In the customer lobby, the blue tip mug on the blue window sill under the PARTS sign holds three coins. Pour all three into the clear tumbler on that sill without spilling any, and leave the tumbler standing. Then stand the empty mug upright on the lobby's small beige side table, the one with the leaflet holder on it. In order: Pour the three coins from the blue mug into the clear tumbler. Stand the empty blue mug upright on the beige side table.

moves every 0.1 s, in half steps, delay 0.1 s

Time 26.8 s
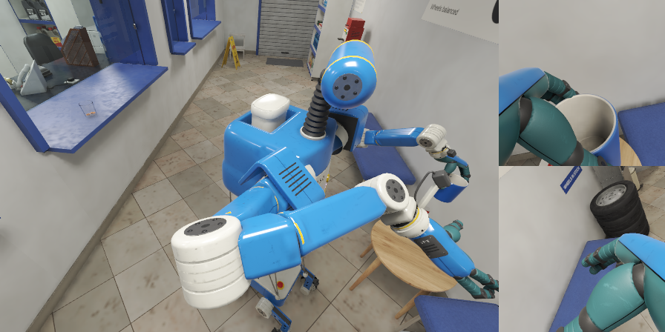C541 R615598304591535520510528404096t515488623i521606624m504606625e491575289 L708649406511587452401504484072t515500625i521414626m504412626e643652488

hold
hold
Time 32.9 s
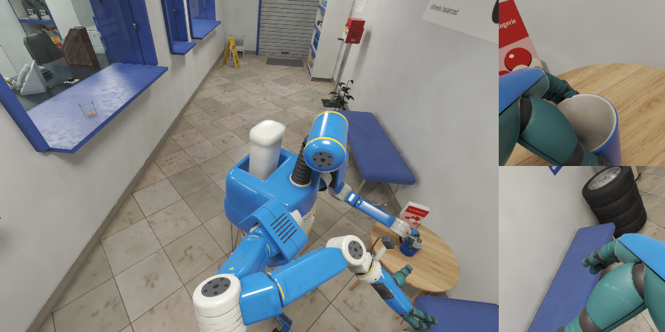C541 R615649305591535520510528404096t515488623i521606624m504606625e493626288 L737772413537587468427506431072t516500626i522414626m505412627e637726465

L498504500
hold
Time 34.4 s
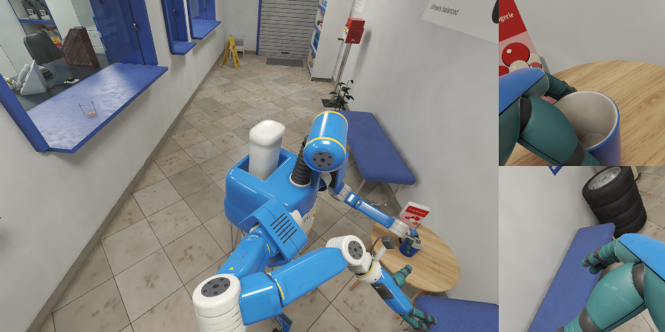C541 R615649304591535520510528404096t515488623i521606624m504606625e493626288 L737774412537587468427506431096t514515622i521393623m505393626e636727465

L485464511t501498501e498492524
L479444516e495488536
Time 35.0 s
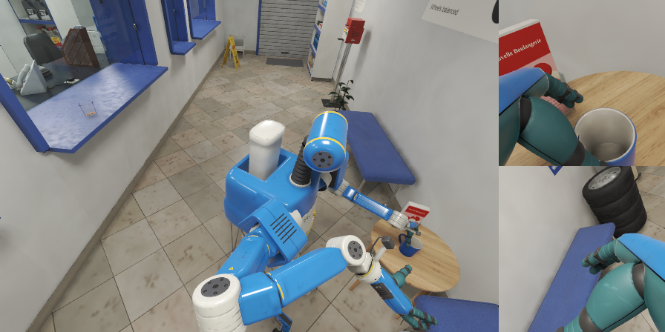C541 R615649304591535520510528404096t515488623i521606624m504606625e493626288 L732760417537587468427506431096t515512623i521397625m505393626e635724473

L474414524e501478534
L476418522e502478530
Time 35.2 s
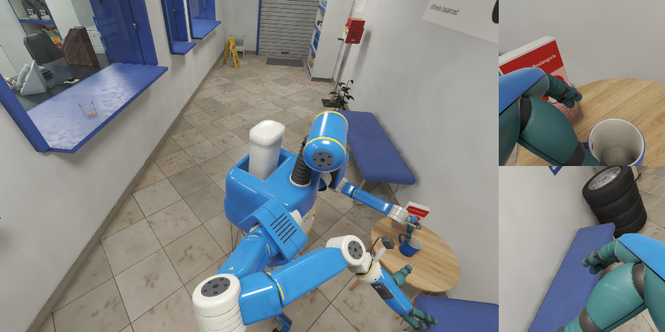C541 R615649305591535520510528404096t515488623i521606624m504606625e493626288 L729751419537587468427506431096t515512623i521394624m505393626e634722477

L479426518e504480522
L483442515e505486516
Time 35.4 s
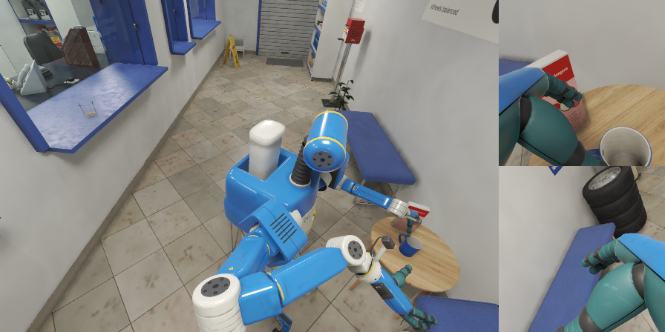C541 R615649304592535520510528404096t515488623i521606624m504606625e493626288 L726743421537587468427506432096t515512623i521394624m505393626e634720481

L487458511e505488512
L494476506
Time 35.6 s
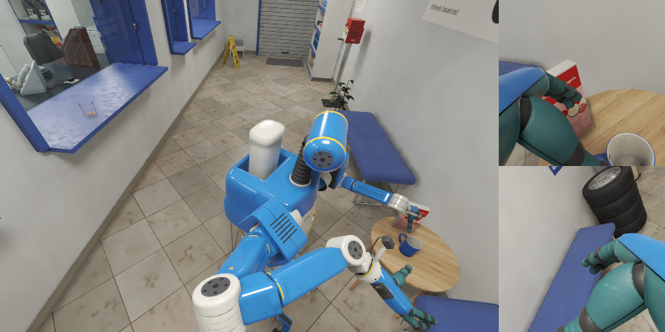C541 R615649305591535520510528404096t515488623i521606624m504606625e493626288 L724737423537587468427506431096t515512623i521394624m505393626e634718482

hold
L498496500
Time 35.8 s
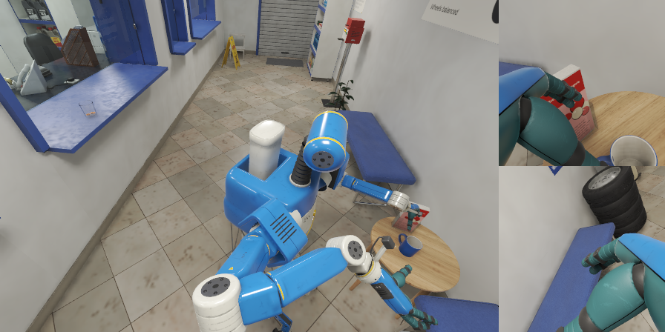C541 R615649305591535520510528404096t515488623i521606624m504606625e493626288 L724735424537587468427506432096t515512623i521394624m505393626e635717483

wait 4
L502498502
hold
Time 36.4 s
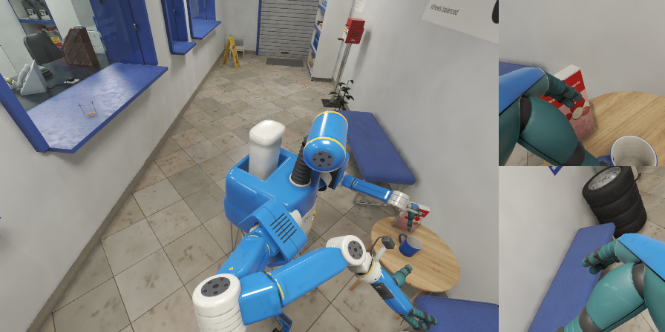C541 R615649305591535520510528404096t515488623i521606624m504606625e493626288 L724734424537587468427506432096t515512623i521394624m505393626e635717483

hold
hold
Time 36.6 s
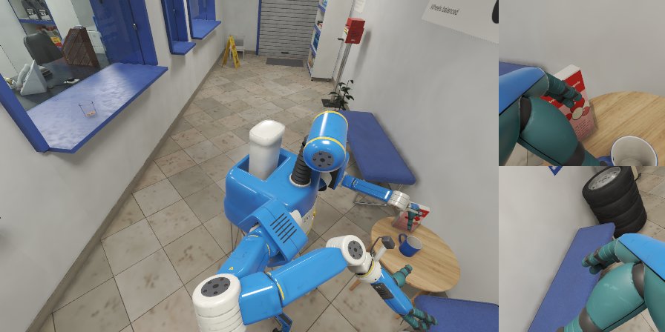C541 R615649305591535520510528404096t515488623i521606624m504606625e493626288 L724735424537587468427506432096t515512623i521394624m505393626e635717483

L498496500
hold
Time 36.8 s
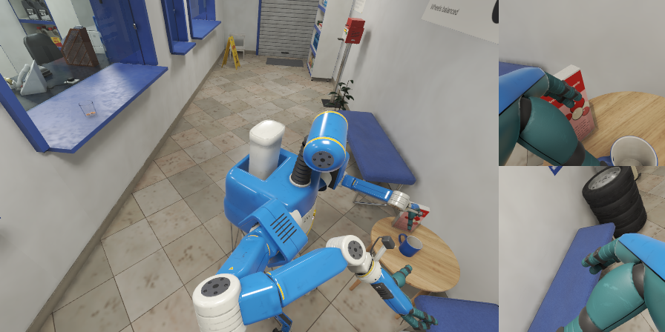C541 R615649305591535520510528404096t515488623i521606624m504606625e493626288 L724735424537587468427506432096t515512623i521394624m505393626e635717483

hold
hold
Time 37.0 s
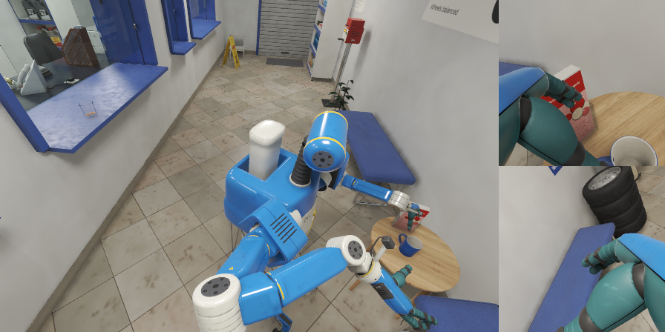C541 R615649305591535520510528404096t515488623i521606624m504606625e493626288 L724734424537587468427506432096t515512623i521394624m505393626e635717483

hold
hold
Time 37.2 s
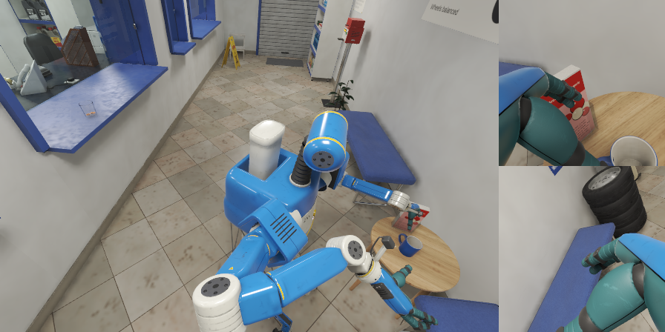C541 R615649305591535520510528404096t515488623i521606624m504606625e493626288 L724734424537587468427506432096t515512623i521394624m505393626e635717483

hold
hold
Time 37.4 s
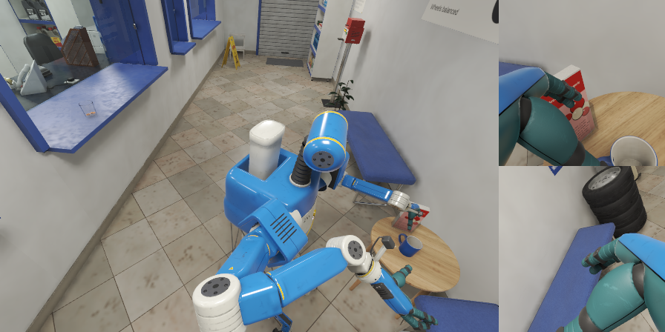C541 R615649305591535520510528404096t515488623i521606624m504606625e493626288 L724734424537587468427506432096t515512623i521394624m505393626e635717483

done
